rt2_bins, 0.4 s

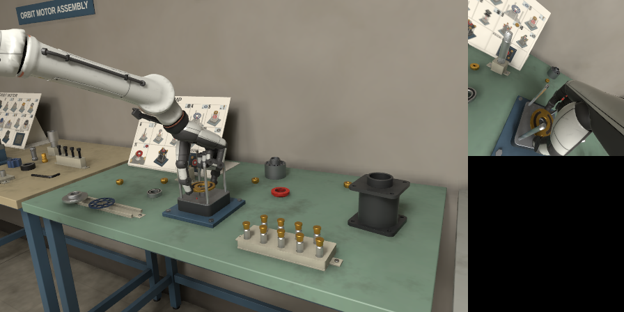R 802 -201 83, 0 0 -100, 97 -25 0, 44, tips 21 22 176, 21 112 178, 9 64 89, -14 61 79, -31 59 72. Base. Camera 31 -771 432, 82 49 -28, 50 -87 -5

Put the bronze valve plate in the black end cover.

0 129 128 122 129 130 128 201 128 128 128 128 128 128 128 128 128 128 128 128 128 128 128 128 128 128
